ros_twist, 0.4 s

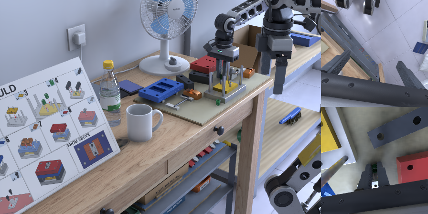R 344 -398 27, 0 0 -100, 76 -65 0, 14. L 339 220 282, 0 0 -100, 0 100 0, 110. Base. Camera 668 1279 754, -5 -89 -46, -100 5 0

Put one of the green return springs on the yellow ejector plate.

right_twist: {linear: {x: 0.000, y: -0.001, z: 0.100}, angular: {x: 0.00, y: 0.00, z: 0.00}}
right_gripper: {position: 0.000}
left_twist: {linear: {x: 0.000, y: 0.000, z: 0.000}, angular: {x: 0.00, y: 0.00, z: 0.00}}
left_gripper: {position: 0.110}
cmd_vel: {linear: {x: 0.000, y: 0.000}, angular: {z: 0.000}}
